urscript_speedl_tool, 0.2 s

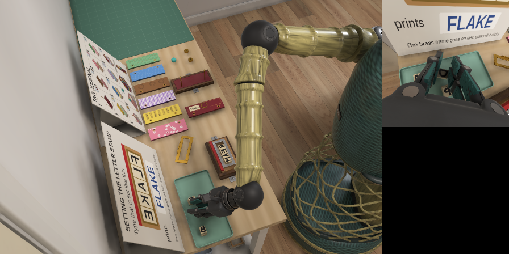R -44 1126 470, -67 72 15, 21 0 98, 23. Camera 1203, -5 81 58, 100 6 0

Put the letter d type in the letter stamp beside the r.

speedl(in_tool([0.091, 0.125, -0.120, -0.21, 0.02, 0.34]), a=5)
rq_move(223)
